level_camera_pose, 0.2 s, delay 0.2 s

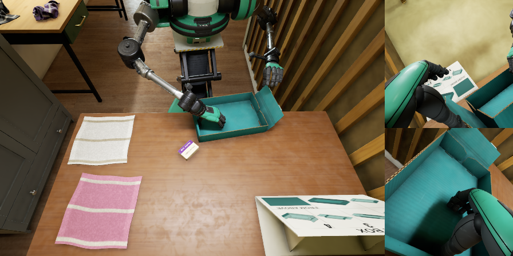R 86 757 524, 2 100 0, 99 -2 16, 77, tips 15 -3 122, 21 90 125, 4 89 125, -13 90 121, -27 92 108. L 344 650 656, -21 54 -82, 12 84 52, 96, tips 14 11 123, 21 -104 125, 4 -106 126, -13 -107 121, -28 -104 102. Base. Camera 774, 0 84 55, 100 0 0
R521689381502600500599498516077t500500500i500500500m500500500r500500500l500500500 L586662414479554418512584552096t500500500i500500500m500500500r500500500l500500500 B500500500

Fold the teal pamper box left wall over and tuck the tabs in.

R520693381499600501599501516082t498496498m501502502r500501500l500501500 L580659412t501495502i500498500
